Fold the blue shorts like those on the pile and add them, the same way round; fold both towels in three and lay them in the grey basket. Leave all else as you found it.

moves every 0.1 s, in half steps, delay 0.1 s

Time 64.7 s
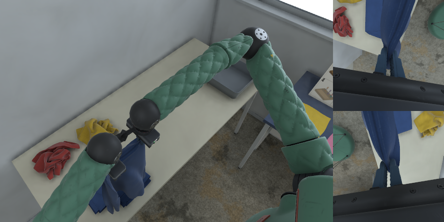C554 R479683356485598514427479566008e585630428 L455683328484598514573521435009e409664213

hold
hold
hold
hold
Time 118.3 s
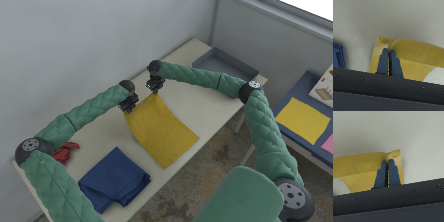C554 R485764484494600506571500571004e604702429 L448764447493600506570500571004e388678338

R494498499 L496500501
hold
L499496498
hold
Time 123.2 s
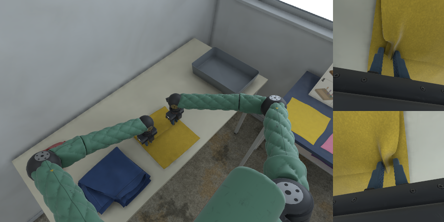C554 R514801453499600500573500568028e634717419 L474801416500600500573500568028e388699335

R505496504500500500507 L493496490500500500507
R507496502 L493496490
R506498501500500500507 L492498493500500500507
R505498504 L492498493
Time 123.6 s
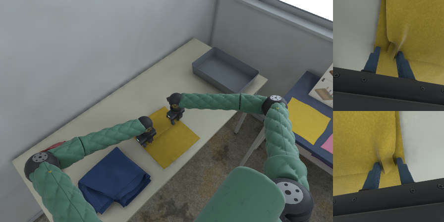C554 R515801454499600500573500568042e634717419 L473801414500600500573500568042e387699334

R505496504 L495498494
hold
L499498496
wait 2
R506498505e491498504 L491498492
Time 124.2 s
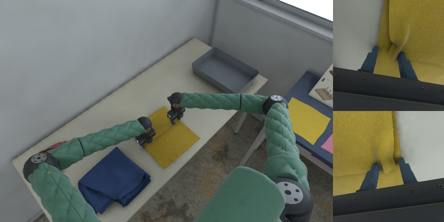C554 R516801455499600500573500568042e635717419 L472801414500600500573500568042e386699333

R511498512 L485498486e498502497
R514496515 L482498483e492496493
R515498514 L482496483e495504494
R514498512 L482498483e493506490
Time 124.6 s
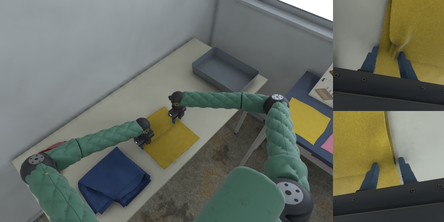C554 R518801458499600500573500568042e636715419 L470801412500600500573499568042e384698331

R514496512 L482498483
R514498512 L482498483
R513498510 L485498484
R508496507
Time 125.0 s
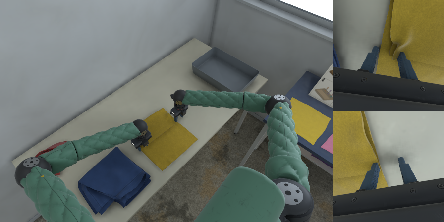C554 R522801461499600500573500568042e638715419 L466801409500600500573499568042e381698328

L496498495
hold
hold
R505484496 L501484492
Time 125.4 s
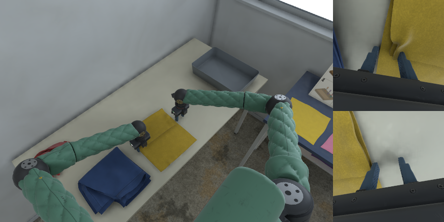C554 R523801462499600500573500568042e638715419 L465801408500600500573500568042e380698327

R511468494 L502470486
R517454490 L504456479
R521446484 L510448473
R523454478 L517454472e498480501
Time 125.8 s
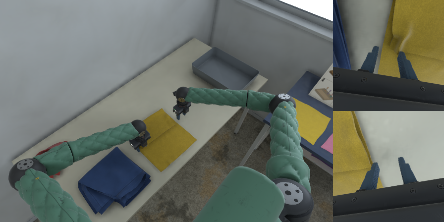C554 R525794461499600500573500568042e642713418 L466794405500600500573500568042e378695325

R524470475 L522470473
R524478469 L530478473
R525480466499500498497 L532480473500500500497
R524480459e518492494 L537480470
